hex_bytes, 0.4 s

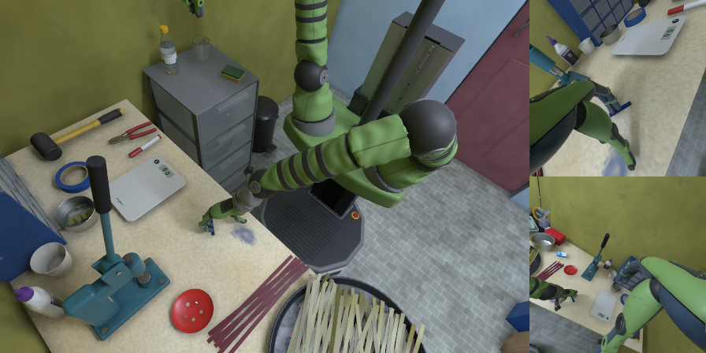R -47 271 594, 0 100 0, -69 0 -73, 118, tips 15 -28 141, 23 110 144, 6 110 144. L -30 849 393, 8 100 1, 97 -8 22, 87, tips 15 10 143, 23 -92 144, 6 -92 144. Camera 1769, 9 82 56, 99 -10 0

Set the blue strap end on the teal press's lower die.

7FF8008008008008000008008008008008008008008008008549058197FF7CDB65445800800800800800800800800800
